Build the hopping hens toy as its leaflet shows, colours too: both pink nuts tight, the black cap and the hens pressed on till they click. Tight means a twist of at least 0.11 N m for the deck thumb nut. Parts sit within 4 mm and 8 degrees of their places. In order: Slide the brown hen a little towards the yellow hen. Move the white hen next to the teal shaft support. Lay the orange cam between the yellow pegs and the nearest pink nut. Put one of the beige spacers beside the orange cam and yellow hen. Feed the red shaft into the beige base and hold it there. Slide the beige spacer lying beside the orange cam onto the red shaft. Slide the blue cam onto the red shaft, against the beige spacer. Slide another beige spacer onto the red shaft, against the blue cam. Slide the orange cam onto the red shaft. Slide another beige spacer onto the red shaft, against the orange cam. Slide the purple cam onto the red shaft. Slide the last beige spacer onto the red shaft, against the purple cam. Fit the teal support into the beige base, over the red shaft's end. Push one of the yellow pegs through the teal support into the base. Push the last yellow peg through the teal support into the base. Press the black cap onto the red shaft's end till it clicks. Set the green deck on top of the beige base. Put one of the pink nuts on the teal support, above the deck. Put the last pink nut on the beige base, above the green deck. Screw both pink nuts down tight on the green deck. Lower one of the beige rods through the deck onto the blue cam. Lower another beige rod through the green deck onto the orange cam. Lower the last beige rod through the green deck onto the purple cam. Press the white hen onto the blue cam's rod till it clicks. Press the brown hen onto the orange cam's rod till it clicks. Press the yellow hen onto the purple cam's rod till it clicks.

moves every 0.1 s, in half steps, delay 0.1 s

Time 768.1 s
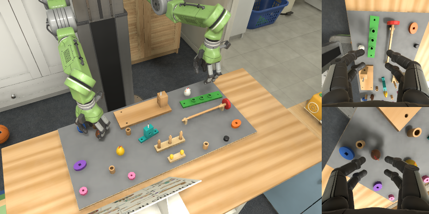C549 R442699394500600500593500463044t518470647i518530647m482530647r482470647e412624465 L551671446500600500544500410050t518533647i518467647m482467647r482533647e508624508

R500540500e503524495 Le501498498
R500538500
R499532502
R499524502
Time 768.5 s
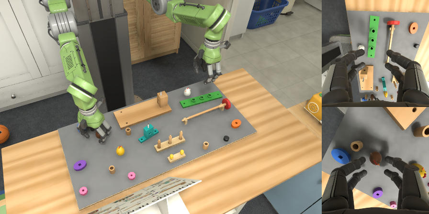C549 R442707394500600501593500463044t518470647i518530647m482530647r482470647e412628464 L551671446500600500544500410050t518533647i518467647m482467647r482533647e508624509

R499514502
hold
R499500502
hold
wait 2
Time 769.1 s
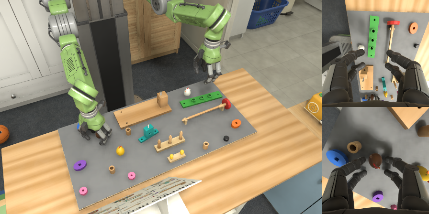C549 R442710394500600500593500463044t518470647i518530647m482530647r482470647e412629464 L551671446500600500544500410050t518533647i518467647m482467647r482533647e508624509

Rt500505500i500495500m500495500r500505500
hold
Rt500505500i500495500m500495500r500505500
Rt500505500i500495500m500495500r500505500
Rt500505500i500495500m500495500r500505500
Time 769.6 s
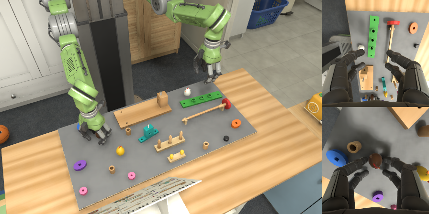C549 R442710394500600500593500463033t518476647i518525646m482525646r482475646e412629464 L551671446500600500544500410050t518533647i518467647m482467647r482533647e508624509

Rt500505500i500495500m500495500r500505500
Rt500500499i500500499m500495500r500505500
Rt500499500i500501500m500495500r500505500
Rm500495500r500505500
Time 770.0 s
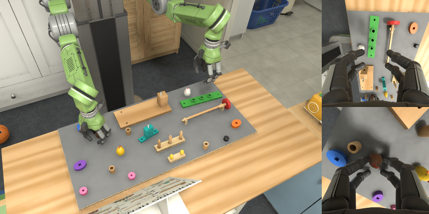C549 R442710394500600500593500463030t518478647i518523647m482519647r482481647e412629464 L551671446500600500544500410050t518533647i518467647m482467647r482533647e508624509

Rm500495500r500505500
Rm500495500r500505500
Rm500495500r500505500
Rm500495500r500505500
